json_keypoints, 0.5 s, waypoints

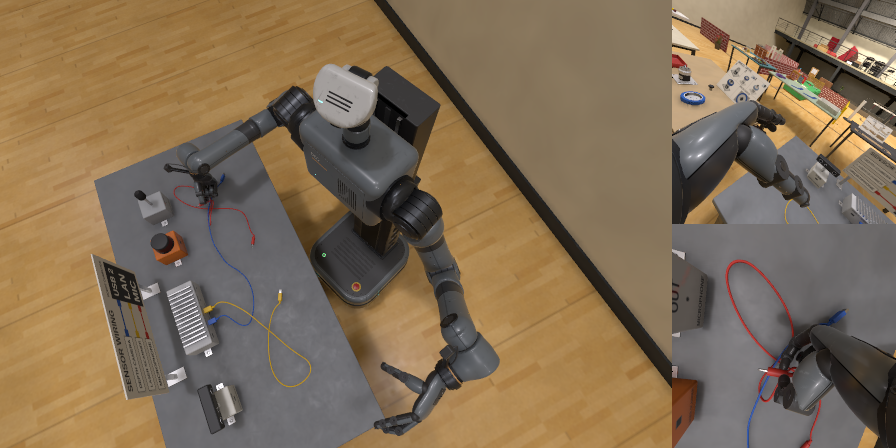R 413 -435 51, 54 58 -61, -46 -41 -79, 1, tips 17 33 107, 25 54 109, 6 45 64, -14 43 57. L 416 450 401, 56 -70 -44, -78 -62 -2, 96, tips 17 13 122, 29 -106 123, 6 -107 125, -18 -107 121. Base. Camera 421 348 1287, -23 -28 -93, -71 70 -4
{"right": {"points": [348.4, -504.1, 125.1, 417.4, -430.4, 59.5, 407.9, -438.8, 43.3], "thumb": [17.5, 32.7, 107.3], "index": [24.6, 54.2, 109.1], "middle": [5.6, 45.3, 63.9], "ring": [-13.6, 43.0, 56.7]}, "left": {"points": [348.2, 533.6, 453.6, 370.2, 413.7, 399.6, 461.3, 485.6, 401.9], "thumb": [16.8, 12.6, 122.0], "index": [29.1, -106.0, 123.5], "middle": [5.6, -106.9, 124.6], "ring": [-18.0, -107.0, 121.0]}, "base": [0.0, 0.0, 0.000]}

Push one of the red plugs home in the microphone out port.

{"right": {"points": [341.2, -582.8, 124.2, 406.0, -505.9, 57.9, 397.4, -514.8, 42.2], "thumb": [19.2, 36.4, 106.0], "index": [24.6, 50.0, 106.7], "middle": [5.6, 44.8, 63.5], "ring": [-13.3, 42.3, 56.9]}, "left": {"points": [348.5, 533.6, 453.6, 370.5, 413.7, 399.6, 461.5, 485.6, 401.9]}}
